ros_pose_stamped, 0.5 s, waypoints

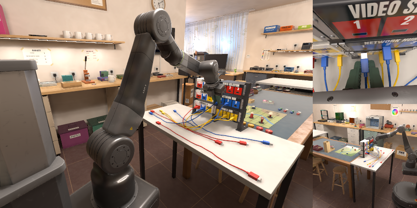R 683 -177 149, 48 -15 -87, -31 -95 0, 14. Base. Camera -196 -368 399, 78 55 -30, 58 -82 0
pose: {position: {x: 0.6829, y: -0.1769, z: 0.1486}, orientation: {x: 0.954, y: -0.150, z: 0.256, w: 0.039}}
gripper: {position: 0.0137}
base: {forward: 0.0000, left: 0.0000, turn_left: 0.000}

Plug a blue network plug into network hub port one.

pose: {position: {x: 0.7090, y: -0.1852, z: 0.1486}, orientation: {x: 0.953, y: -0.150, z: 0.258, w: 0.043}}
gripper: {position: 0.0000}
base: {forward: -0.0002, left: 0.0001, turn_left: 0.000}
